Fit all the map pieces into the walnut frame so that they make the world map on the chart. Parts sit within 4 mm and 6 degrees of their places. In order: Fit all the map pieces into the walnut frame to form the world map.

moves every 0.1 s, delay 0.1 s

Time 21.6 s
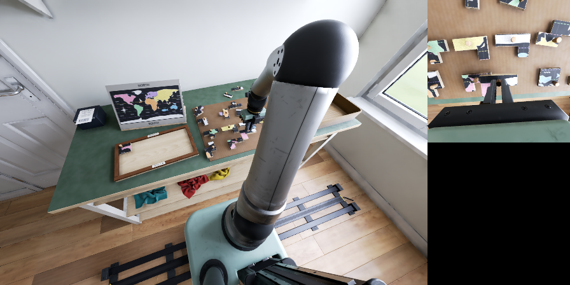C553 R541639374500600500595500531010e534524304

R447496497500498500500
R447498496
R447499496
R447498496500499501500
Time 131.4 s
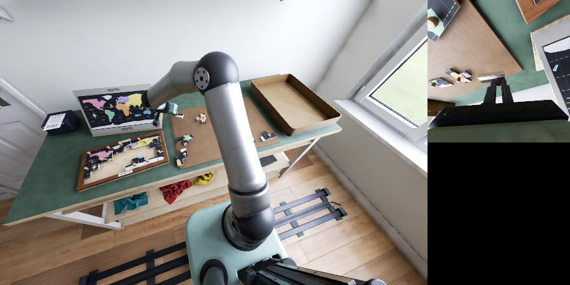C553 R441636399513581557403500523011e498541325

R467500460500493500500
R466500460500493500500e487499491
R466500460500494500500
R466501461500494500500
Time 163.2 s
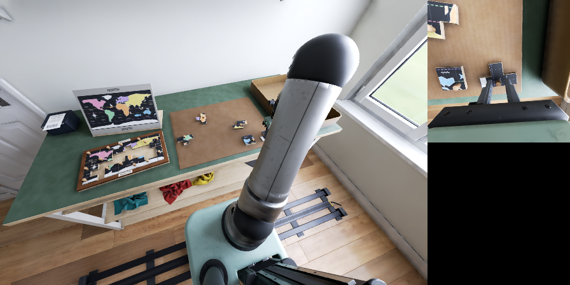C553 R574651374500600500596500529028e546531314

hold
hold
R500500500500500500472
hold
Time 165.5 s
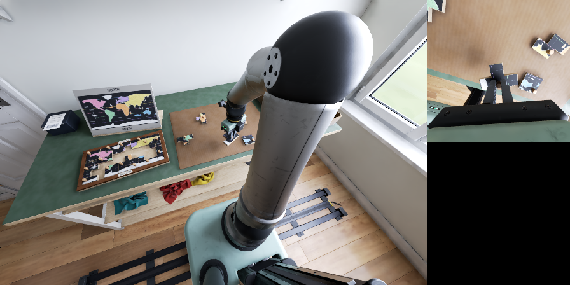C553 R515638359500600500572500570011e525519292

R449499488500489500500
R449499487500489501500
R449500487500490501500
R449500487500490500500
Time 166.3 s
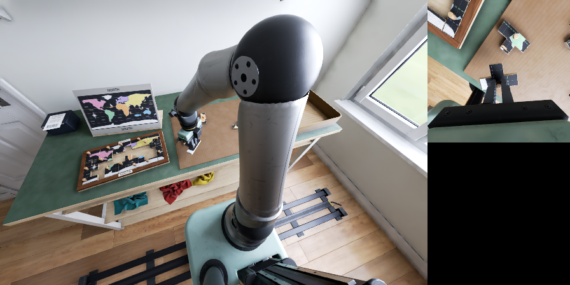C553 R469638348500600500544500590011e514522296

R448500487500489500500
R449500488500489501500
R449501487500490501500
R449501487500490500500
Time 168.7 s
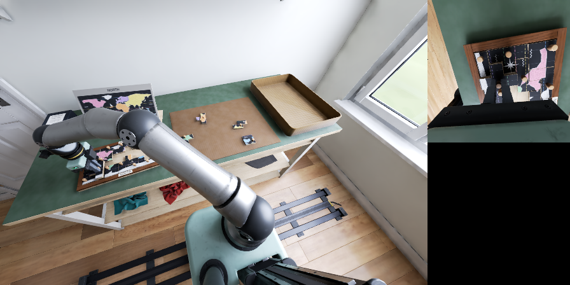C553 R368648323500600500470500595011e454566309

hold
R501501500
R501503500
R500505500
R500506500
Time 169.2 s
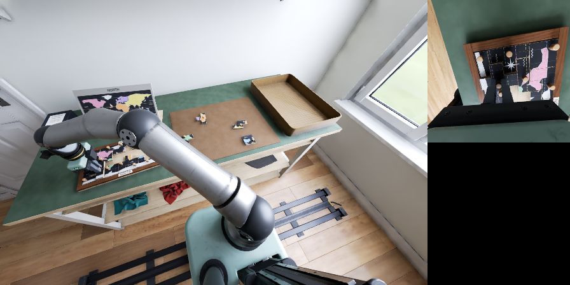C553 R368649323500600500470500595011e454566309

R500506500
R500504500
R500502500
R500501500
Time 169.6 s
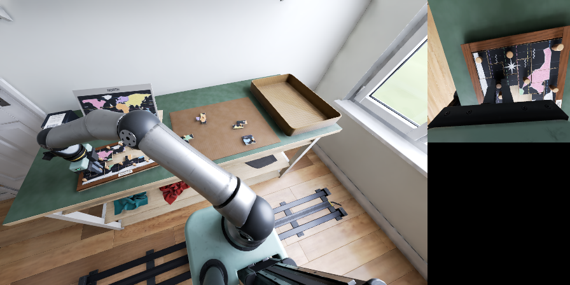C553 R368651323500600500470500595011e454566310

hold
R500500500500499500500
hold
R500500500500500500500
R500500500500500500510
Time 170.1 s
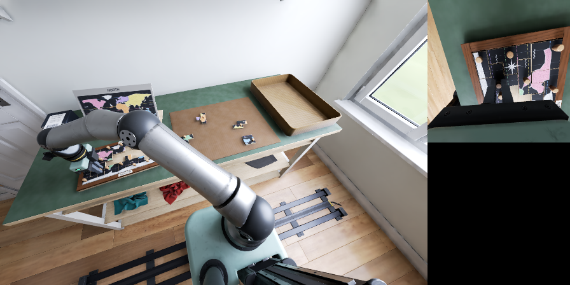C553 R368651323500600500469500595011e454566310

R500500500500500500508
hold
hold
R500498500
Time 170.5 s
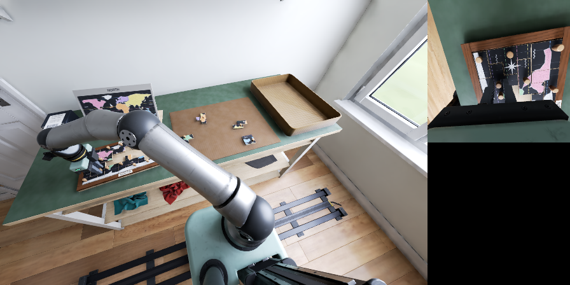C553 R368651323500600500469500595019e454566310

R500489500
R502479500500500500509
R512480503500499500500e514484505
R525486506500498500500
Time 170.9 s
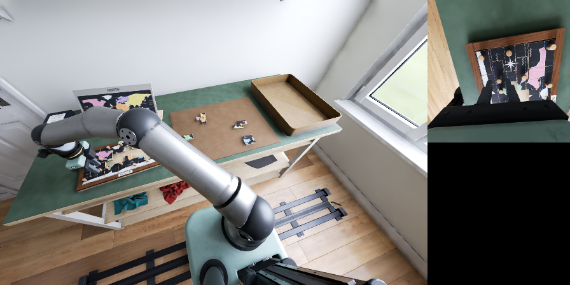C553 R370644323500600500469500595028e457562310

R538492510500497500500
R547495511500497500500
R551497512500497500500
R551497512500497500500
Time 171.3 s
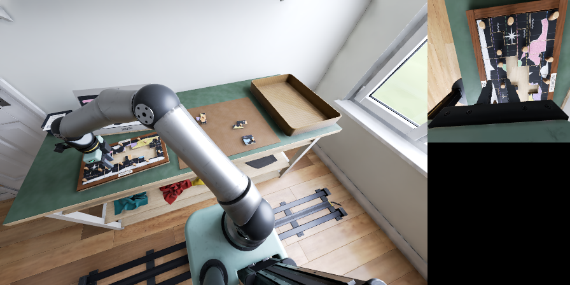C553 R390642328499600500465499594028e472548314

R551497512500497499500
R552498512500497499500
R551498512499497500500
R551498513499497500500
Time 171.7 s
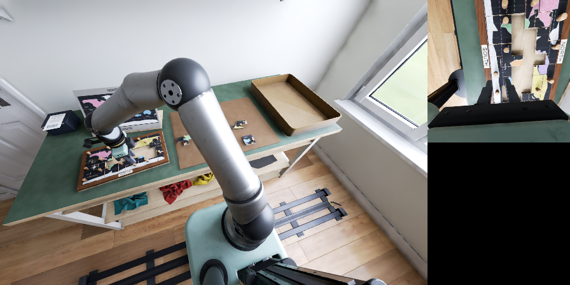C553 R413641333499600500460500592028e489537313

R551498513500497499500
R551498512500498499500
R551499512500498499500
R551500513500497500500
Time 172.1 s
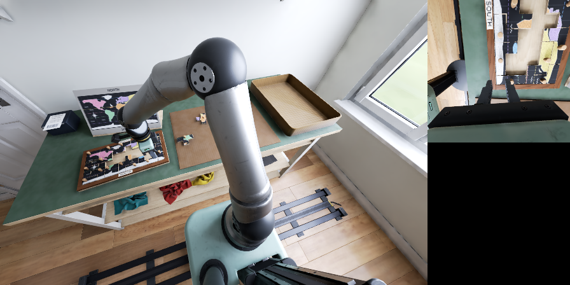C553 R436640339500600500457500590028e503529309

R551499513500497500500
R551499512500497499500
R551500512500497499500
R551500512500497500500
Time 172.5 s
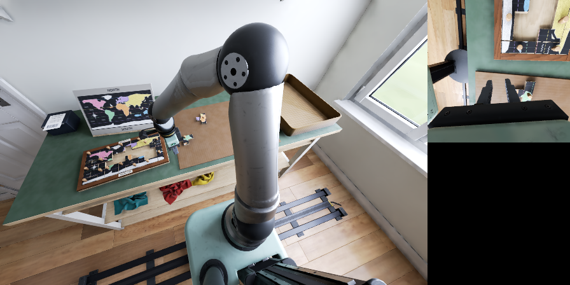C553 R459640344500600500452500588028e515524303

R551500513500497500500
R551500513500497499500
R551500512500498499500
R551501512500498500500
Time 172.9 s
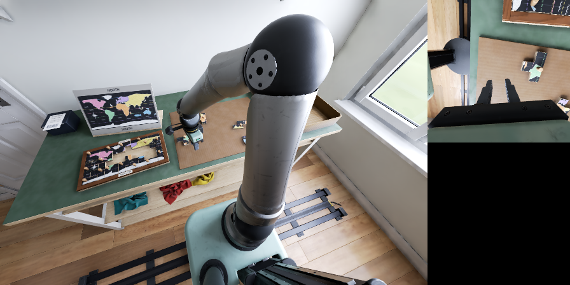C553 R482640350500600500449500586028e523521296

R551501512500497500500
R551501513500497499500
R551501512500497499500
R552502512500497500500
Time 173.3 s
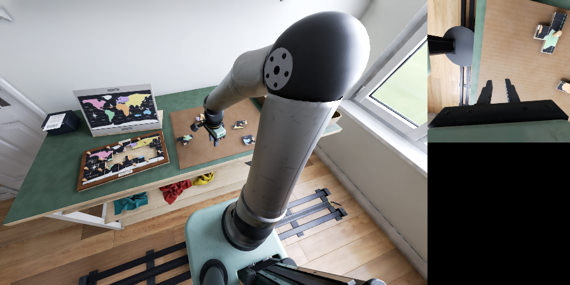C553 R505640355500600500445500583028e528520293

R551502512500497500500
R550502513500497499500
R551502513500498499500
R552502512500498500500e520504507
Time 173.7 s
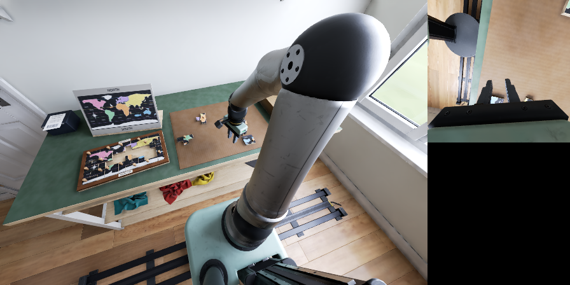C553 R528641361500600500441500581028e535521295

R551503512500497500500e522506508
R549503512500497499500e520506509
R538502509500497499500
R525503506
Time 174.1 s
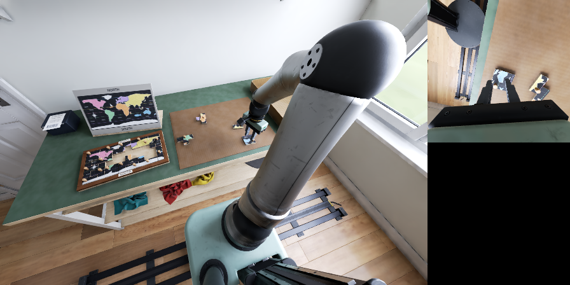C553 R547642365500600500438500579028e542523298

R512506503
R503508501
R499507500
R499504500
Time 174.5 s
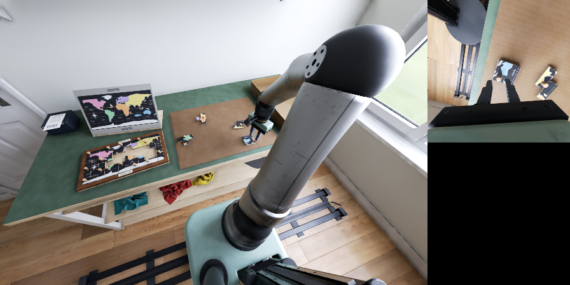C553 R552645366500600500437500578028e546524301

hold
hold
hold
R499507500
R499514500
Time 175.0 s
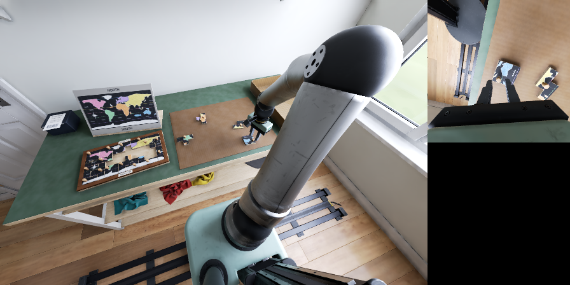C553 R552646366500600500437500578028e546525302

R500515500
R500511499
hold
hold
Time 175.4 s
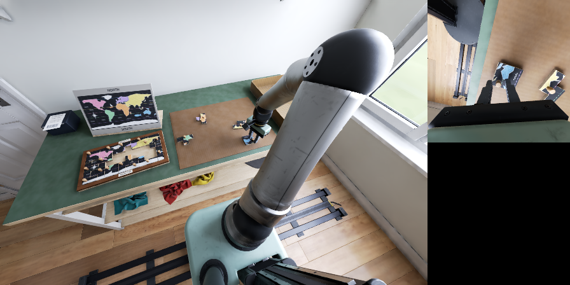C553 R551651366500600500437500578028e548526305

R500500500
R500500500500499500472
hold
R500500500
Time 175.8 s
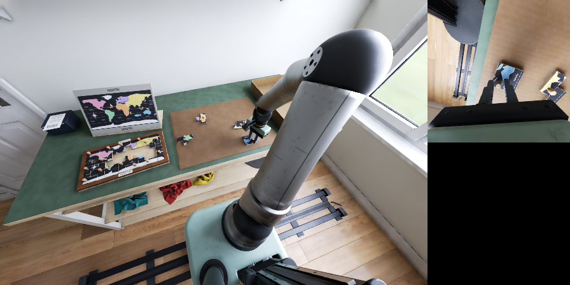C553 R551652366500600500437500577011e548527305

hold
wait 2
R500488500
R499477500500502500500
R493475499500509500500
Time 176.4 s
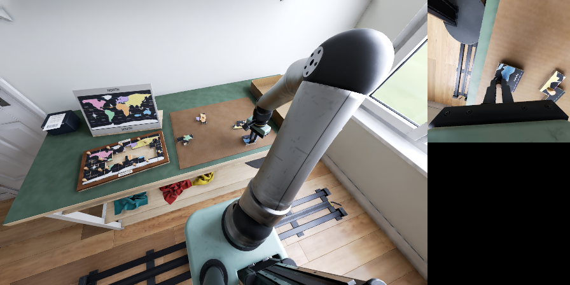C553 R551650366500600500437500578011e547526303

R485480499500515500500
R477486497500518500500
R472492496500519500500
R470496496500518500500
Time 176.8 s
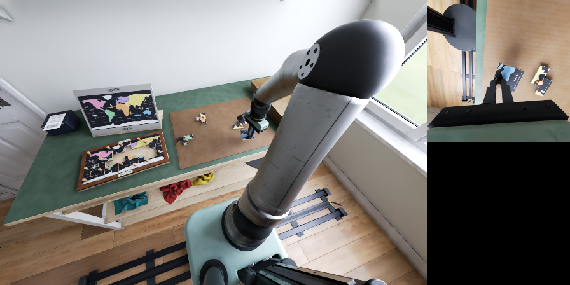C553 R543640365500600500457500590011e539522297

R469498496500518501500
R469498496500519501500
R470498496500519500500
R469498496500519500500
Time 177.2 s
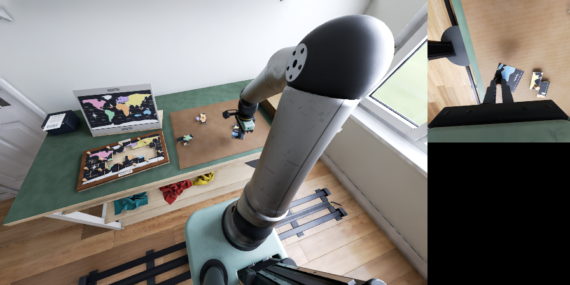C553 R530639363500600500485500599011e534521295

R469499496500518501500
R470499496500518501500
R470498496500519500500
R469498496500519500500
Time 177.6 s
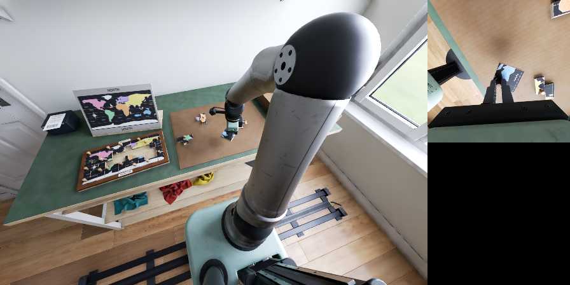C553 R518639362500600500510500599011e530520295

R469499497500518500500
R470499497500519500500
R470499496500519501500
R469499496500519501500
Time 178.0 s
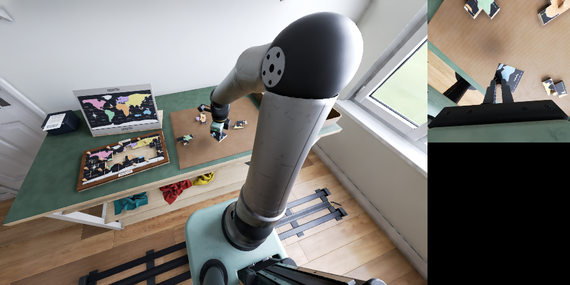C553 R502638360501600500542499591011e526520295

R469500496500518500500
R469500496500518500500
R469500496500519501500
R470500496500519501500
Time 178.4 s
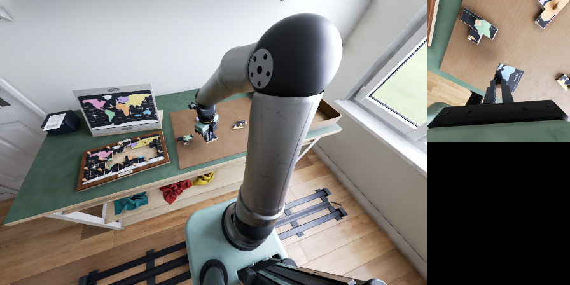C553 R488638358500600500566499575011e521521298

R470500496500519500500
R470500496500518500500
R470500496500518501500
R469500497500519501500
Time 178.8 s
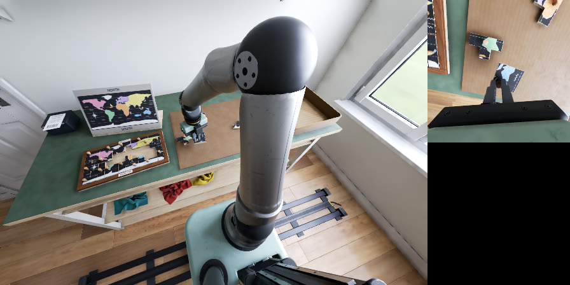C553 R476638357500600500583499556011e518522299

R469501496500519500500
R469501496500519500500
R470500496500518501500
R470501496500518501500
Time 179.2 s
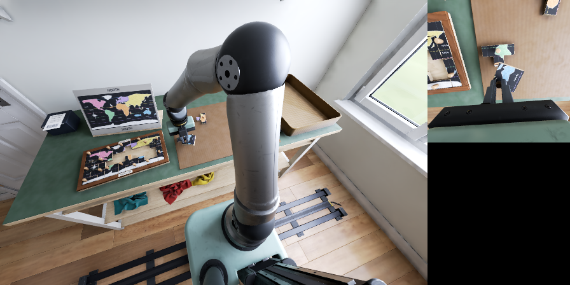C553 R462638355500600500596500529011e511524302

R469501496500519500500
R470502496500519500500
R470501497500519500500
R470501496500518500500
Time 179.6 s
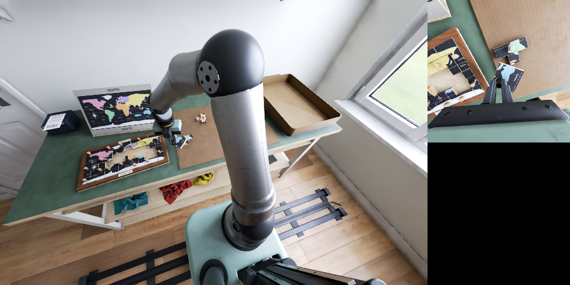C553 R447639353500600500600500497011e502528306

R469502496500518501500
R469502496500519501500e483509506
R470502496500519500500
R470502496500518500500
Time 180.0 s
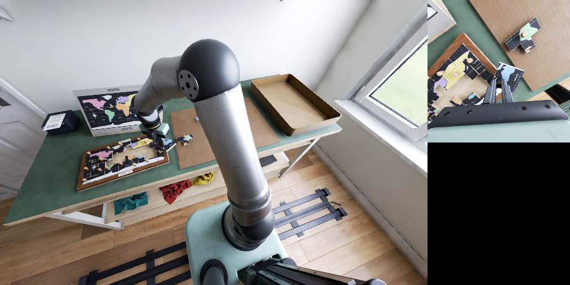C553 R433639351500600500595500468011e494532308

R469502496500518500500
R469503496500519500500
R471505496501518501500
R478509497501516501500
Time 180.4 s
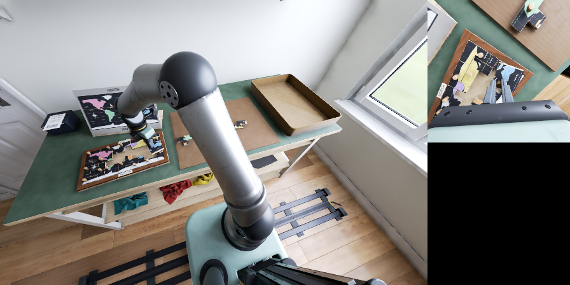C553 R421640350500600500583500445011e486535308

R485513498500513500500
R492514500500507500500
R498512500
R501508500
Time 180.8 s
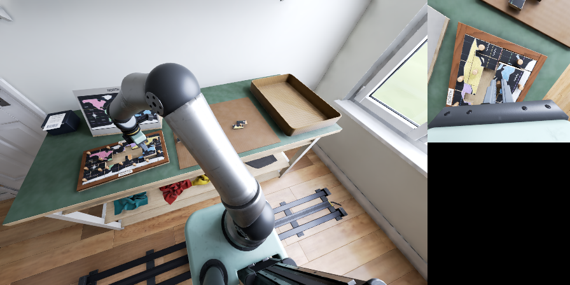C553 R414646349500600500571500430011e479540309

R501505500
hold
hold
hold
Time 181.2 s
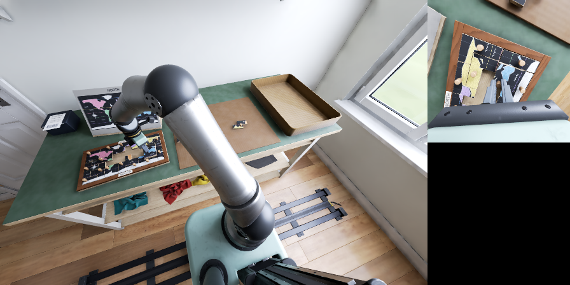C553 R414648349500600500572500430011e479540309

R499501499500501500500
R499503499
R499505500
R500506500
R500505500
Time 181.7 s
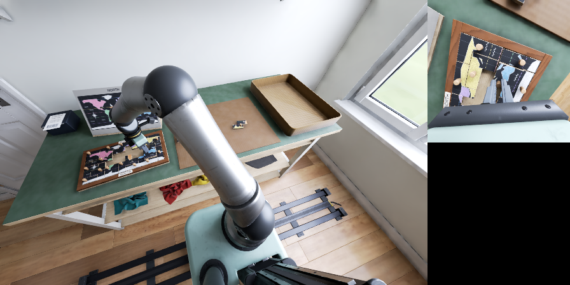C553 R414649349500600500571500430011e478541310

R501504500
hold
hold
hold
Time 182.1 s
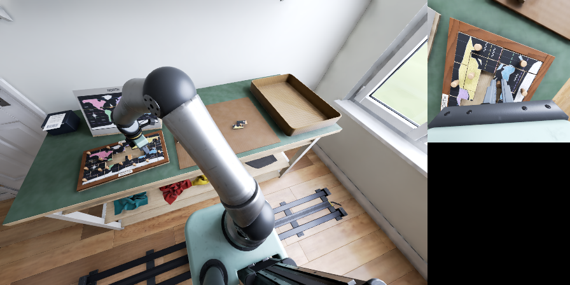C553 R414651349500600500571500430011e478541310

R500500500500500500510
R500500500500500500508
hold
hold
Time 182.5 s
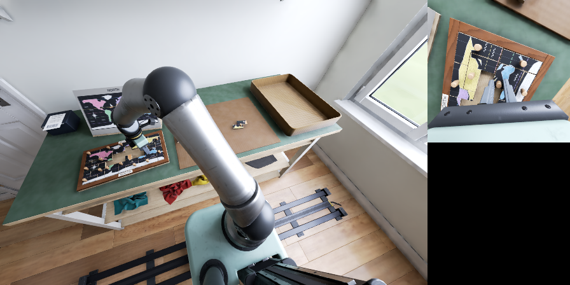C553 R414651349500600500571500430019e478541310

R500494500
R500483500
R504478502500495500509
R510483504500488500500
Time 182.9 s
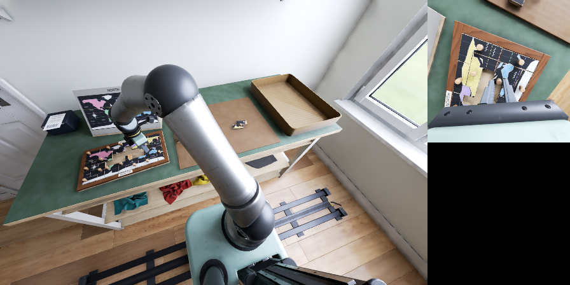C553 R415645349500600501573501432024e480539309

R518490506499483500500
R525494509499481500500
R528497511500481500500
R529498511500481500500
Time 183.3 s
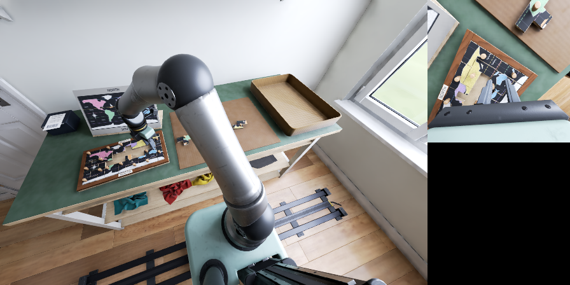C553 R425642353499600500589500455028e488535310

R530498510500481499500
R530498511500482499500
R529498511500482500500
R529498511500482500500
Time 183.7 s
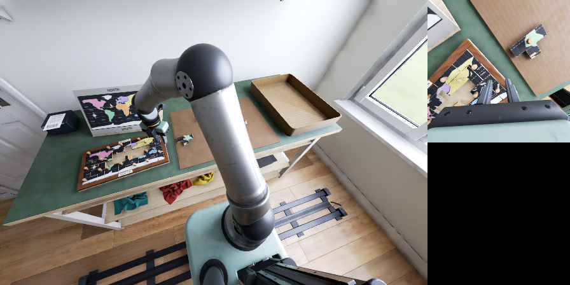C553 R438641358500600500598500482028e497532311

R529498510500481500500e520495504
R529499510500481500500e520496504
R529499511500482500500
R528499510500482500500
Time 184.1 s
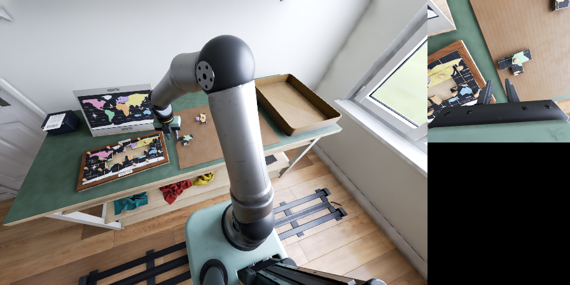C553 R450640362500600500600500508028e504530312

R529499511500481499500
R530499511500481499500
R529499511500482500500
R529499510500482500500
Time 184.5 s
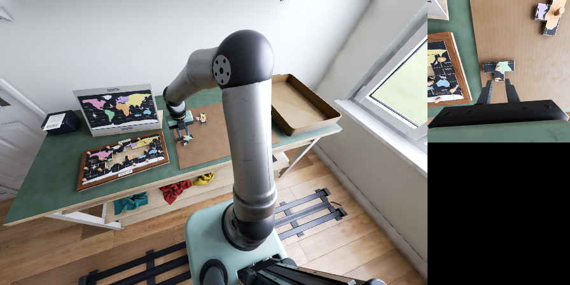C553 R464640367500600500592500539028e513528312

R529500510500481500500
R529500511500481500500
R529500511500482500500
R529500510500482499500
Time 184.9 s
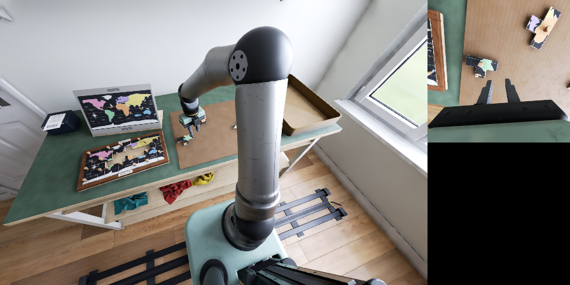C553 R476640371500600500579500562028e518528312

R529500510500481499500
R529501511500481500500
R529501511500482500500
R529500511500482500500
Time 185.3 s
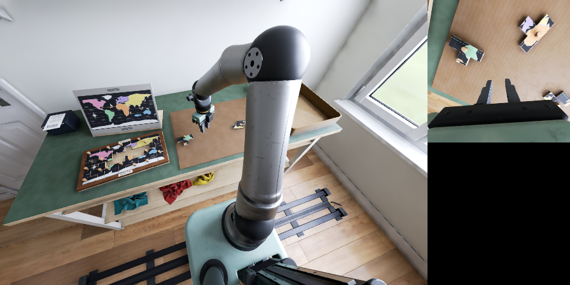C553 R490640377500600500555500584028e526528313

R529501511500481500500
R530501511500481500500
R529501510500482500500
R529501510500482499500e518504504
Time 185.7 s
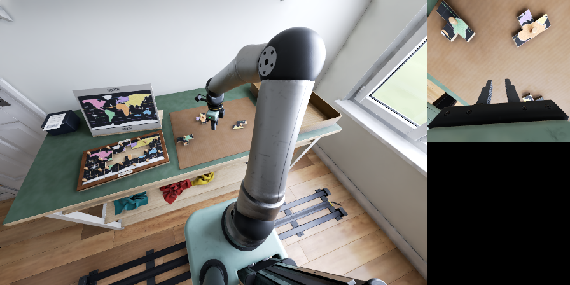C553 R504640381500600500529500596028e533528314

R529502511500481499500
R530502511500481500500
R529501511500482500500
R529502510500482500500
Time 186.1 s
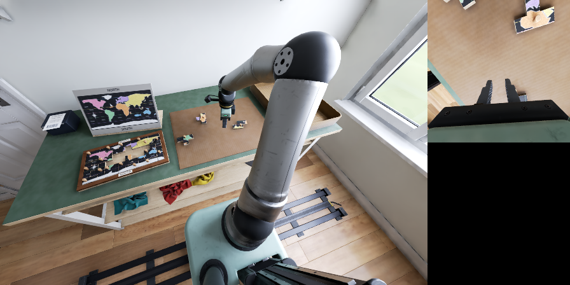C553 R515641386500600500503500600028e539530315

R529502510500481500500
R529502511501481500500
R529503511500481500500
R529502511500482500500
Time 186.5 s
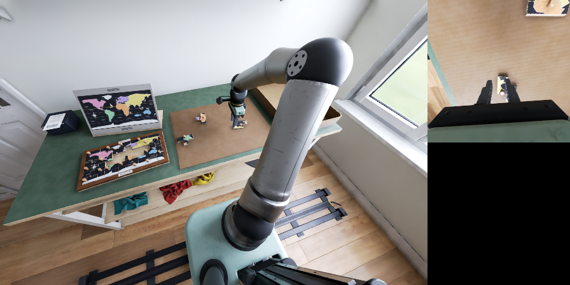C553 R530642391500600500470500596028e549534318

R525502509500483500500
R518502506500485500500
R510504503500490500500
R503507502501496500500
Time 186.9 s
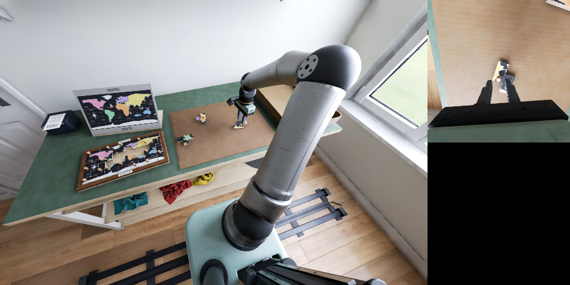C553 R538643394500600499450500587028e555536319

R500508501
R500506500
hold
R500501500
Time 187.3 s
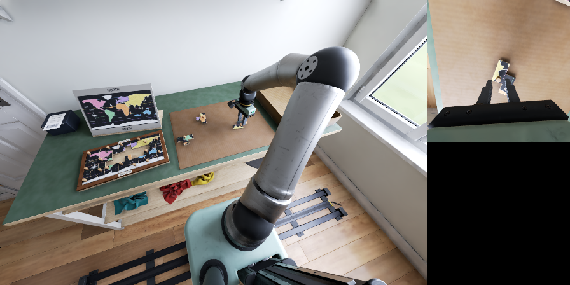C553 R538646394500600500450500586028e555537320

hold
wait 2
R499507499
R499514499
R499514500
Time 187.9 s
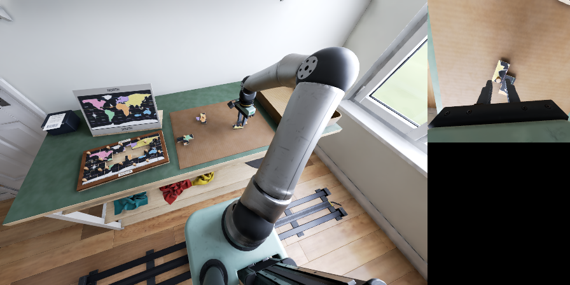C553 R538648394500600500450500586028e555538321

R500510500
R500506499
hold
hold
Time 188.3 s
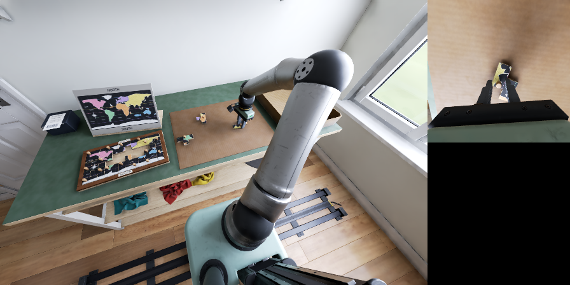C553 R538652393500600500450500586028e556539323

R500500501500500500472
hold
hold
hold
